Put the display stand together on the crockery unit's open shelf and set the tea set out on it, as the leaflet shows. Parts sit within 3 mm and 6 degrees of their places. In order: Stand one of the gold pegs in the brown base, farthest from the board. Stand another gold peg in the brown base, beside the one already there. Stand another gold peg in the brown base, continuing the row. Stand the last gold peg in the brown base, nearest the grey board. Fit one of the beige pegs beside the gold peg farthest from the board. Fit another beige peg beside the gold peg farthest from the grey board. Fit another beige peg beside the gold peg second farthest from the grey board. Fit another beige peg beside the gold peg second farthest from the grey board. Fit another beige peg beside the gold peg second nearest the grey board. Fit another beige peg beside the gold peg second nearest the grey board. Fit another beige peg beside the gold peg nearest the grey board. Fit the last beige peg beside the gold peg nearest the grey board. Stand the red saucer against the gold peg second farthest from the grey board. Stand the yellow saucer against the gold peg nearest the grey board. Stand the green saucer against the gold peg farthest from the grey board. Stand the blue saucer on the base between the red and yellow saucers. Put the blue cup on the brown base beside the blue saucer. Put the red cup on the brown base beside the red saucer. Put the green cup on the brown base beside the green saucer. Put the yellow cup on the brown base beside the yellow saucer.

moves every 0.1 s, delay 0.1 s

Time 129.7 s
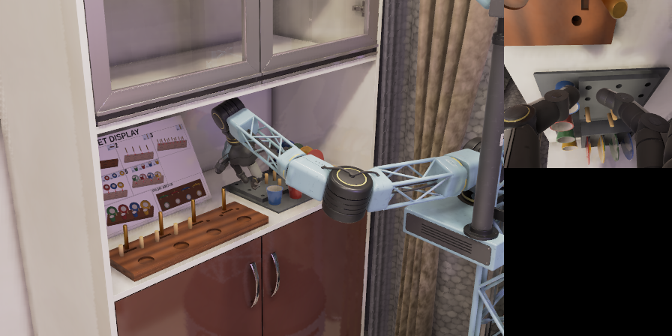C522 R494720765521592532434489575020t500477676i530620661m500521678r470620661e553685661

R515502554498507500500i500503497e484495539
R514505552498506500500e485496540
R514505547497505500500e488497537
R512505539498504500500e491497531
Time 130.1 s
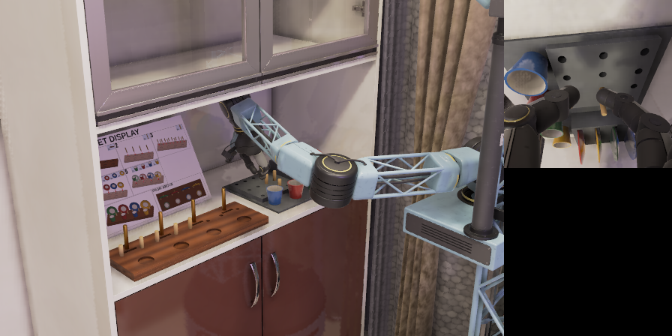C522 R500722787524593526442493581020t500477676i530624657m500521678r470624657e547683678

R509507527499503500500e494501521
R505507515e497503511
R503504507e499503503
hold
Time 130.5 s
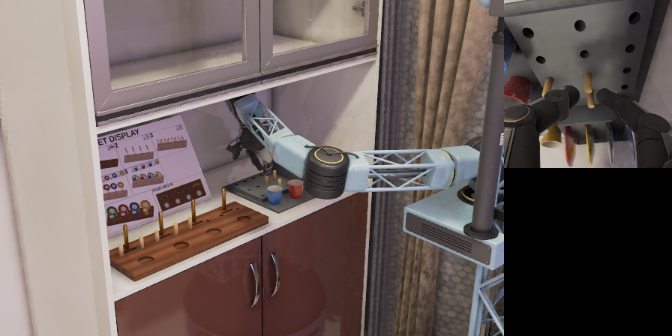C522 R504725797525594523445494583020t500477676i530625657m500521678r470624657e545684684

hold
hold
R502505501
R504510503
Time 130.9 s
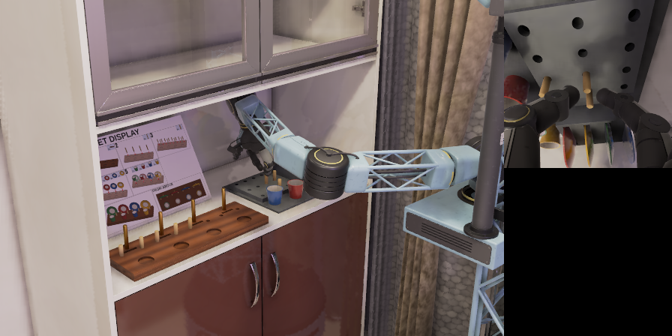C522 R504725797525594524445494583020t500477676i530625657m500521678r470624657e545684684

R505512504
R504512504
R504510503
R502507502e499507502
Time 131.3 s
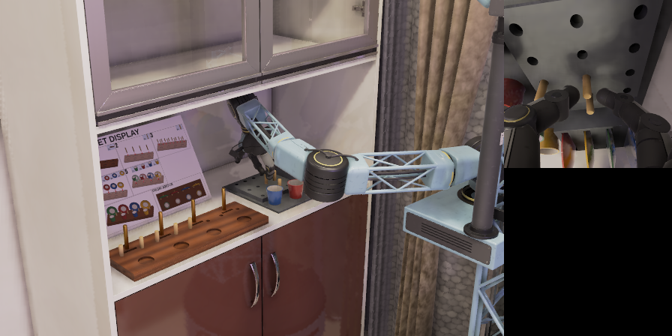C522 R505730799525594524445494583020t500477676i530625657m500521678r470624657e545686684

R501503500
R501501500
hold
Rt500502500m500499500
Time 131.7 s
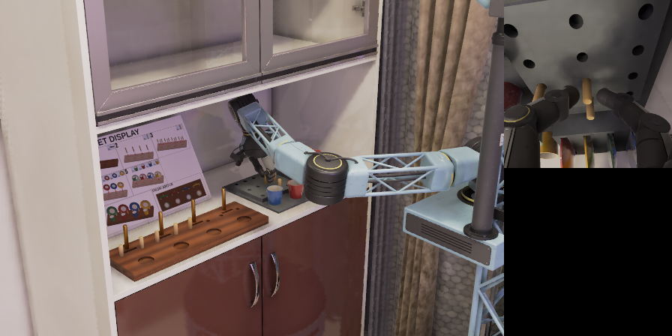C522 R506731799525594524445494583020t500477676i530625657m500521678r470624657e545687684

Rt500505500m500496500
R500500500t500505500
Rt500505500m500496500
Rt500505500m500496500
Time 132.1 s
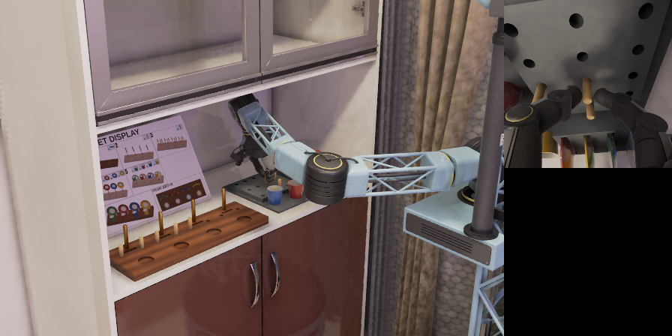C522 R506731799525594524445494583012t500482676i530625657m500517678r470624657e545687684

Rt500505500m500496500
Rt500501500m500501500
Rt500507497i500497503m500488495r500499501
Rt500515493i500493506m500476489r500495504
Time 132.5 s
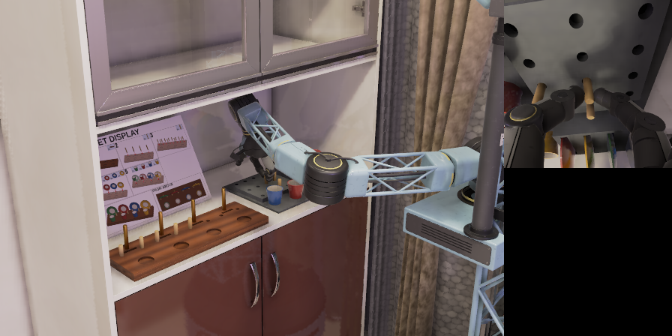C522 R506731799525594524445494583008t500484676i530624657m500516678r470624657e545687684

Rt500520489m500468483r500491507
Rt500520490i500492506m500470484r500492507
Rt500520490i500492506m500469484r500492506
Ri500492506r500492506
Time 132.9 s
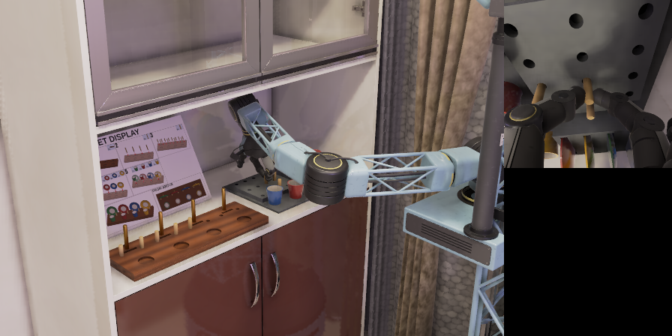C522 R506731799525594524445494583005t500486675i530615665m500514677r470615665e545687684

Ri500492505r500492505
Ri500492505r500492505
R500499500i500492505r500492505
R500493500i500492505r500492504
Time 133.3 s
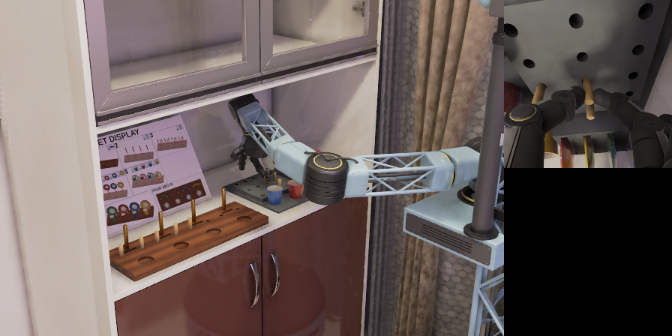C522 R506731799525594524445494583005t500486675i530606671m500514677r470605671e545687684

R500487500i500493504r500494503
R500483499
R497482495500500499500r500495502e501493499
R489483484502500498500e502497493
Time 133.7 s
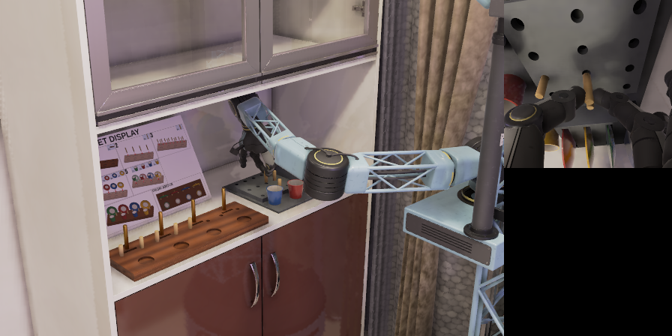C522 R505725798526594524444494583005t500486675i530599675m500514677r470599674e545684684

R482485472503500497500i500498501r500496502e504500486
R476488460504500497500e505502481
R474490454504500496500
R474492451503500496500e507488479
